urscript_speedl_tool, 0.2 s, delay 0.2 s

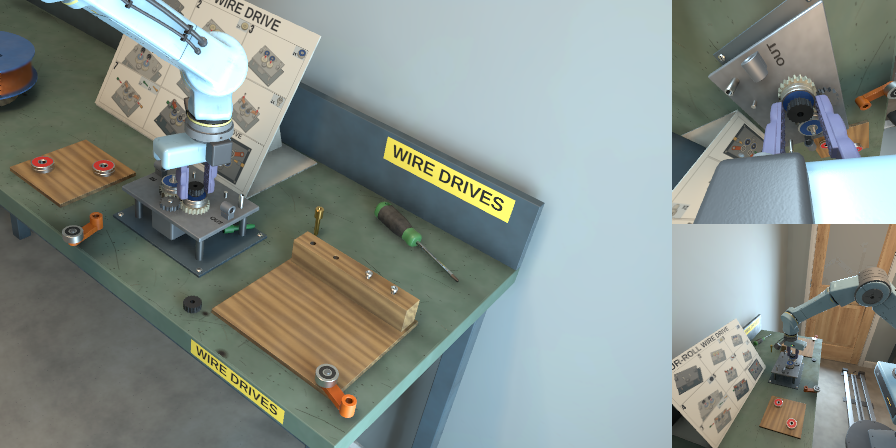R -111 616 912, -2 100 -1, -81 -2 -59, 32. Base. Camera 707, 8 59 81, 99 -14 0

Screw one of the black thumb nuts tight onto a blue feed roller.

speedl(in_tool([-0.034, 0.005, 0.001, -0.03, 0.00, -2.15]), a=5)
rq_move(142)
set_base([0.000, 0.000, 0.00])
